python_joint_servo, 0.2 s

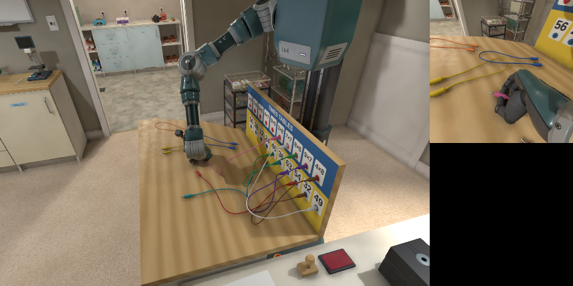R joints 60 22 -123 69 79 -87 -130, 382 -241 -1, 18 -47 -86, -93 -36 0, 1, tips 18 34 106, 19 56 108, 7 45 63, -10 42 56, -22 42 51. Torso joints 858. Base. Camera 771 601 689, -43 -72 -55, -85 53 -4
arm.servo_j([1.047, 0.379, -2.155, 1.205, 1.371, -1.518, -2.261])
arm.gripper.move(0.001)
arm.move_thumb(0.018, 0.034, 0.106)
arm.move_index(0.019, 0.056, 0.108)
arm.move_middle(0.007, 0.045, 0.063)
arm.move_ring(-0.010, 0.042, 0.056)
arm.move_little(-0.022, 0.042, 0.051)
torso.move(0.858)
base.move(0.000, 0.000, 0.000)

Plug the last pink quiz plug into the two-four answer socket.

arm.servo_j([1.089, 0.414, -2.142, 1.297, 1.381, -1.559, -2.210])
arm.gripper.move(0.000)
arm.move_thumb(0.018, 0.040, 0.103)
arm.move_index(0.020, 0.049, 0.104)
arm.move_ring(-0.010, 0.042, 0.057)
arm.move_little(-0.022, 0.041, 0.051)
